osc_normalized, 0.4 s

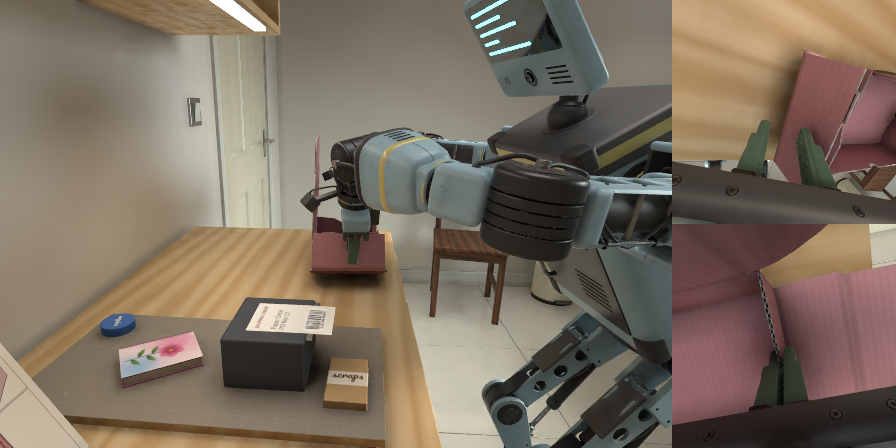R 539 -293 888, 25 3 -97, -3 -100 -4, 2. L 548 38 943, -1 -35 -94, -2 -94 35, 30. Base. Camera 626 797 1228, -6 -96 -29, -100 5 1

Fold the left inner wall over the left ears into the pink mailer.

[0.000, 0.008, 0.011, -0.049, 0.001, 0.005, 1.00, -0.093, -0.299, 0.166, 0.366, 0.008, -0.006, -0.09, 0.000, 0.000, 0.000]
